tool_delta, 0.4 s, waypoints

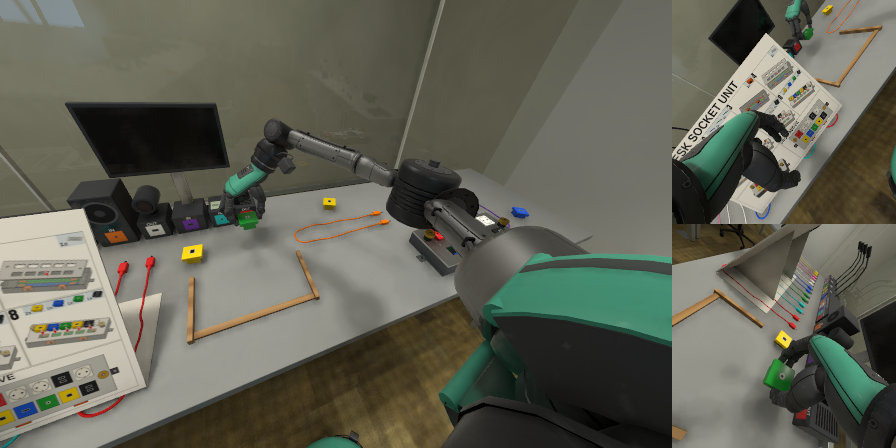R -193 369 457, 0 100 0, -90 0 -43, 40, tips 15 20 124, 24 75 125, 7 75 125, -10 42 56, -22 41 51. L -418 286 -7, 0 100 -1, 3 -1 -100, 55, tips 15 -12 125, 24 -82 125, 6 -82 125, -10 -40 66, -21 -39 60. Base. Head -36 32. Camera 1277, 6 63 77, 100 -9 0

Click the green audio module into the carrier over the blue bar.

R500500500500500500485t502522495i499488498m500489497r500500501l500500500 L513508500501501522501t500500500i500499500m500500500r500500500l500500499 B500500500
